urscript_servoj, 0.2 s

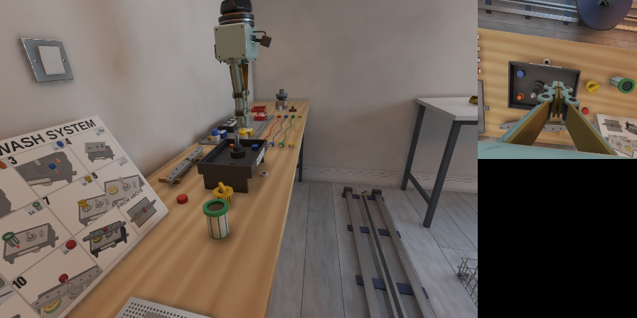R joints 29 25 109 0 46 151, 630 -332 1004, 0 0 -100, 0 100 0, 0. Torso joints 35. Base. Camera 426 308 1162, 31 -87 -39, -95 -30 -7
servoj([0.5051, 0.4335, 1.8973, -0.0011, 0.8088, 2.6396])
rq_move(255)
set_torso([0.035])
set_base([0.000, 0.000, 0.0000])

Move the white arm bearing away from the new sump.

servoj([0.5052, 0.4357, 1.8988, -0.0010, 0.8052, 2.6046])
rq_move(197)
set_base([0.000, 0.000, -0.0001])
